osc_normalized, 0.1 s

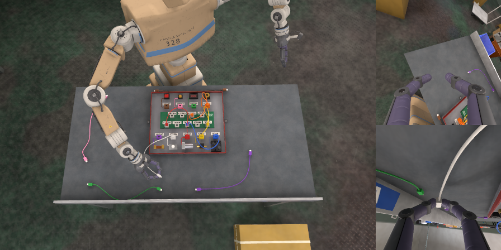R 580 -442 47, 61 30 -73, -49 87 -6, 5, tips 0 -10 145, 0 11 146. L 464 351 284, 59 -2 -81, 53 -74 41, 27, tips 0 22 146, 0 -22 147. Base. Camera 864 -424 1437, -29 17 -94, 51 86 0

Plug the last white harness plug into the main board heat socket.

[0.028, 0.083, 0.056, -0.045, -0.057, 0.079, 1.00, 0.000, 0.000, 0.000, 0.000, 0.000, 0.000, 0.000, 0.000, 0.000, 0.000, 0.000, 0.000, 0.57, 0.000, 0.000, 0.000, 0.000, 0.000, 0.000, 0.000, 0.000, 0.000]
